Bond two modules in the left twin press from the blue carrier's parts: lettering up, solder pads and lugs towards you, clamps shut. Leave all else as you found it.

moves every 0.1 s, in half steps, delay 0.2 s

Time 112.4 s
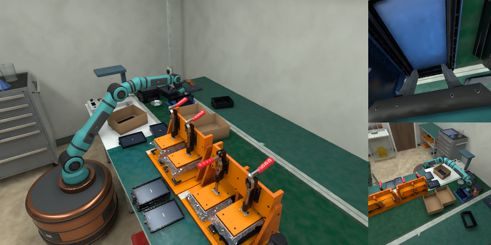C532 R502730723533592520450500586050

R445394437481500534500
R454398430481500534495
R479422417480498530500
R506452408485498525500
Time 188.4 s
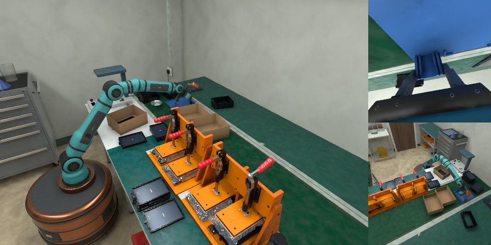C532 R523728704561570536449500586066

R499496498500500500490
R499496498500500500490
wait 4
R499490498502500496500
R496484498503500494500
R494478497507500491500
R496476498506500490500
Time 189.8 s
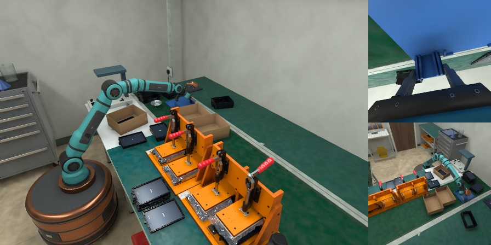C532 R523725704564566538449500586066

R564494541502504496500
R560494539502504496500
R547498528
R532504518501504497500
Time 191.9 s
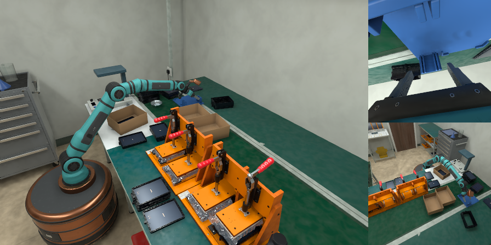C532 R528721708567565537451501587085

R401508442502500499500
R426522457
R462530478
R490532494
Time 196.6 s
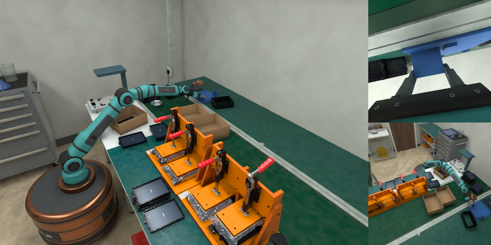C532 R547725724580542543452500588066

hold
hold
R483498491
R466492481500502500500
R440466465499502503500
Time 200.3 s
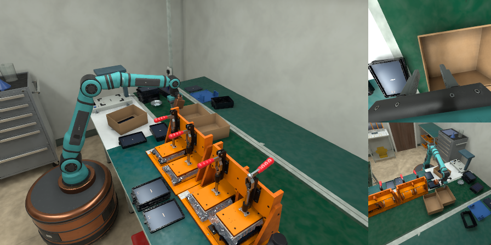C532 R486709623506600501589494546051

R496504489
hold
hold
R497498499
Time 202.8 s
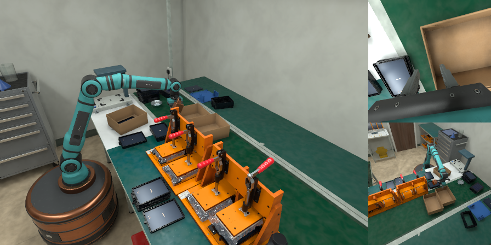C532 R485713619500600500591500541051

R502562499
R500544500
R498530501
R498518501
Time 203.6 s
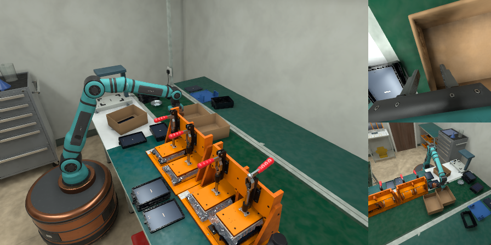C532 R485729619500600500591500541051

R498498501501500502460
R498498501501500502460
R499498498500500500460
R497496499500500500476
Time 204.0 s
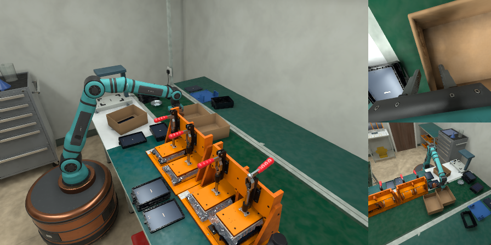C532 R485729619500600500591500541035

R498496501
hold
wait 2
R496484505
R493470511
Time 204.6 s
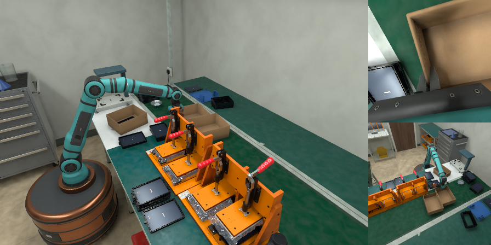C532 R485729619500600500591500540004

R489456529
R485452550
R482462580501498497500
R481478602501496497500
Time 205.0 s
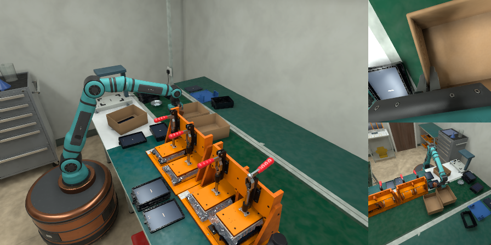C532 R484725622499600500591501541004

R479488614
R479494619500496500500
R478494620502496499500
R479494622502496499500
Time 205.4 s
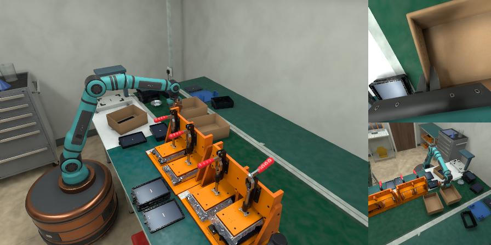C532 R482722638500600499591500542004

R480494623502496499500
R483494621
R487496621502496499500
R490498622
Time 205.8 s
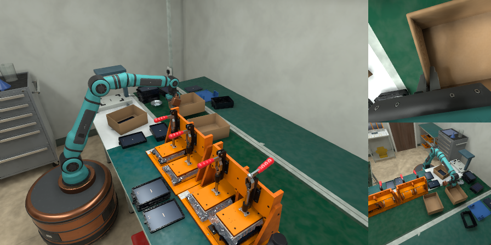C532 R479721658500600499590500544004

R492496621503496501500
R494496617
R496496604
R496498588502498499500
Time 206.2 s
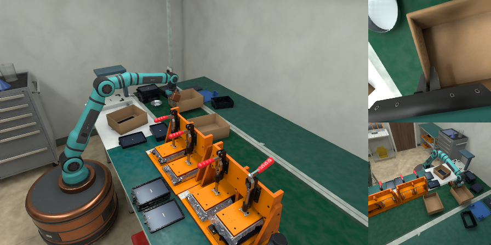C532 R478721679500600500589500546004

R496498565
R499496545
R499496526
R499494514
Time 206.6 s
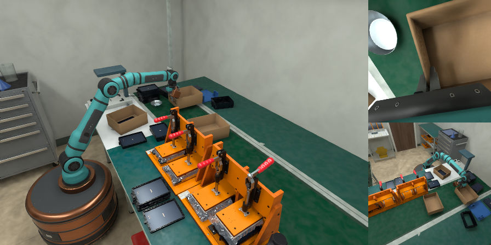C532 R477721693500600500588500547004

hold
hold
hold
hold
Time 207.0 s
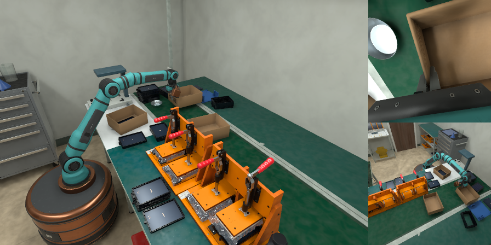C532 R477721696500600500588500547004

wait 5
R501496497
hold
hold
R512498505
R524500514499498498500
R534502522
R537500524
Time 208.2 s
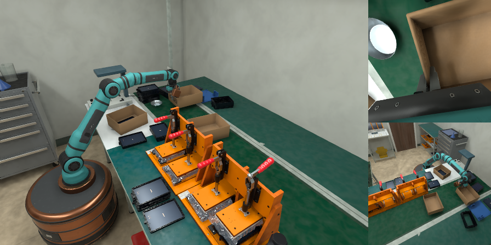C532 R478721696500600500588500547004

R535498524
R533496520
R530498520
R530498520
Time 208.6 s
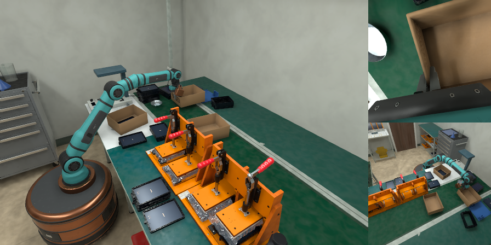C532 R484722700500600499588500548004

R531498521
R528496521
R528498521
R525498518
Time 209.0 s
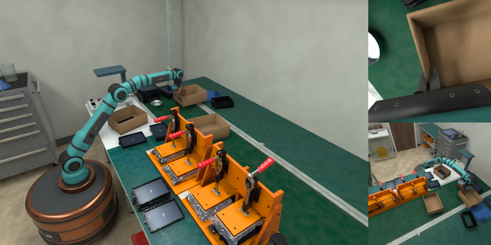C532 R489722704500600499588501547004

R519498512
R513496506
R506496503
hold
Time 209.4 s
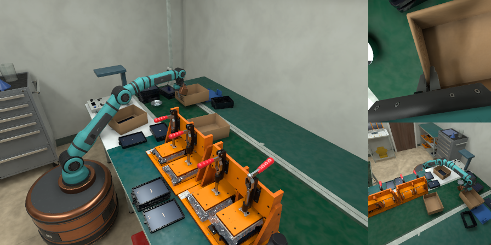C532 R493722707500600499588500547004

hold
hold
hold
R486496488
R470496476
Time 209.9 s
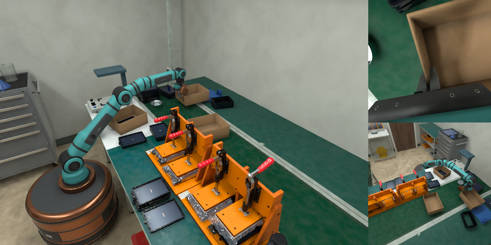C532 R494722707500600499588500547004

R443492459
R425490444
R422490425
R429492410
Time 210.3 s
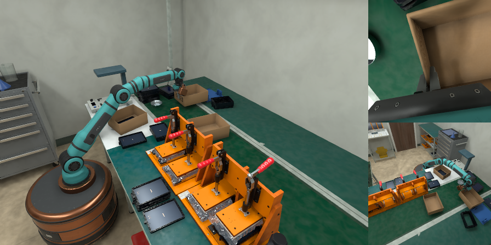C532 R490722704500600499588500548004

R445494395
R460496384
R470496378500502500500
R474498376
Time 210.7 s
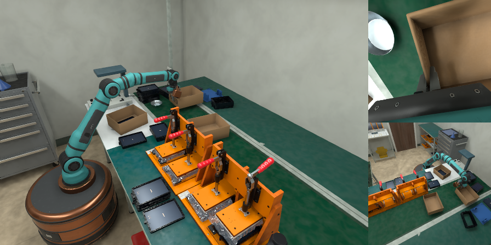C532 R478721691500600500588500548004

R464502384
R454508395
R450518415
R455526436
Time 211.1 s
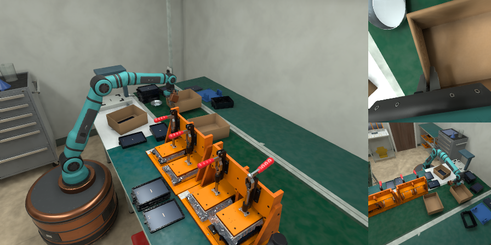C532 R473722671500600500588500547004

R471532462
R484530481
R493522492
R496512498
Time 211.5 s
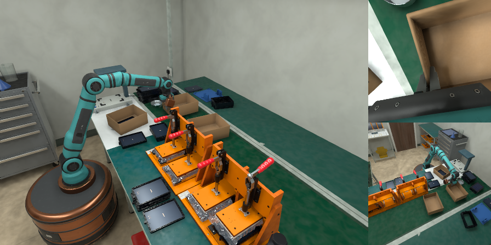C532 R466726660500600500588500547004

hold
hold
R500498500
R500498500500500500536
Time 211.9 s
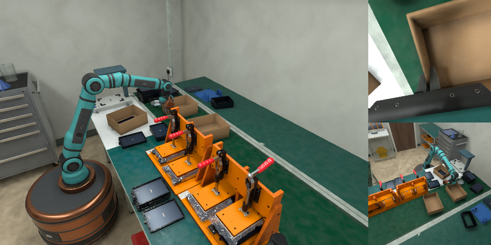C532 R465729659500600500588500547004

hold
hold
hold
hold
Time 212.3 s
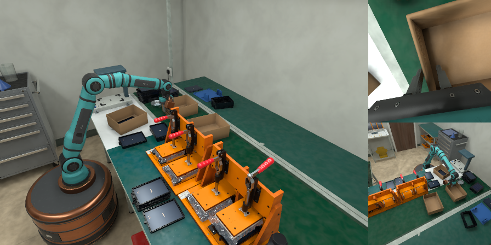C532 R465729659500600500588500547040

hold
R499480498
R497456499
R497420499502502499500
R496394500502500499503
R497394499500488496500
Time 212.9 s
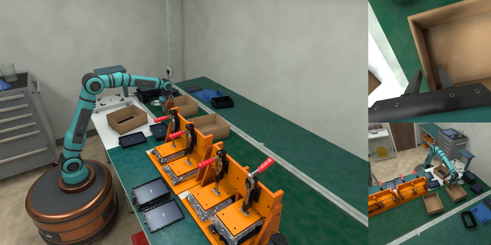C532 R465727659500600500588500547040

R498412501498474489504
R498438501496462486500
R500454500497456483503
R500462500497454483500
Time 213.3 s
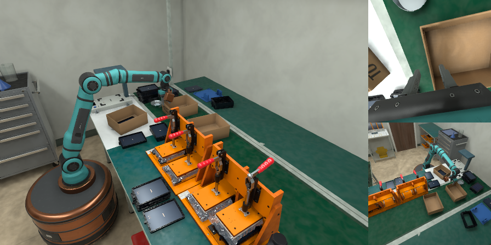C532 R465711659502600500586498552047

R500464500497454483504
R500464500497454483500
R501466502496454481504
R501466502496454481500
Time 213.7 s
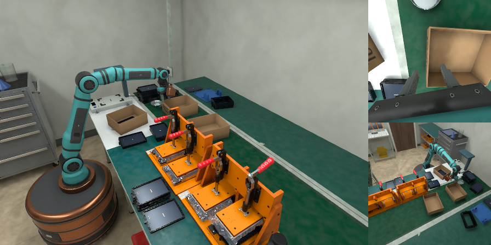C532 R465704660512599500569492572054

R499464503496454481503
R501466502497454483500
R498466501497454483504
R498464501497454483500
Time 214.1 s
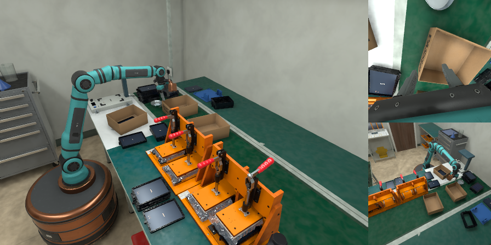C532 R465699660521598502547488588061

R499464503499454482503
R499464503499454482500
R499464503499454482504
R499464503497454483500
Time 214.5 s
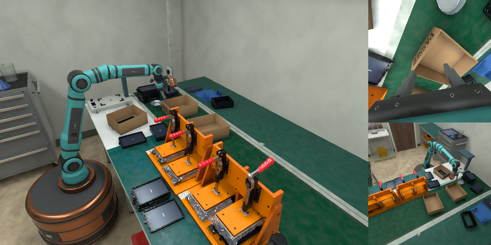C532 R465694661529595506520487597068

R499466503497454483503
R499466503496454481500
R498464504496454481504
R497464502497454483500
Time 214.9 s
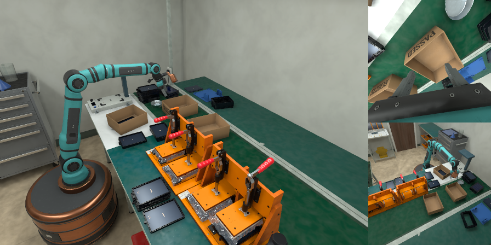C532 R466688661536592514493488599075

R498464504497454483503
R498464504499454482500
R496466505499456482500
R495470503498462485500
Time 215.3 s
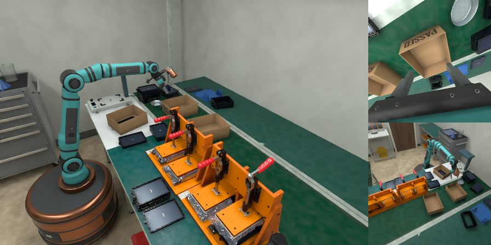C532 R465683662540589522466493594082

R497476502498468489503
R498480501499476491500
R498484501499484494500
R497488499500490496500
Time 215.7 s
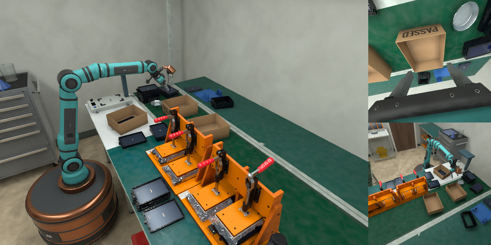C532 R465678663542586530444498583085

hold
hold
hold
hold
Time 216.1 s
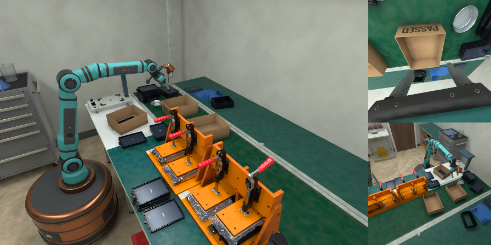C532 R465677663542585533438500579085

hold
hold
hold
hold
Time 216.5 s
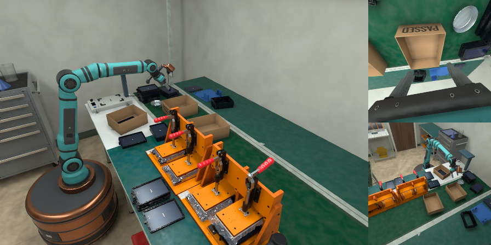C532 R465676663542585533438500579085

hold
hold
hold
hold
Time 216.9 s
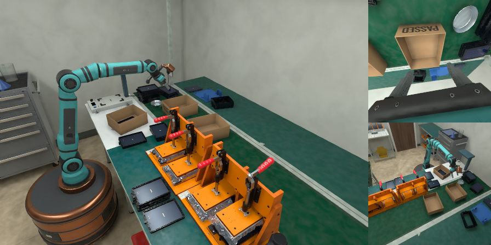C532 R465676663542585533438500579085

done
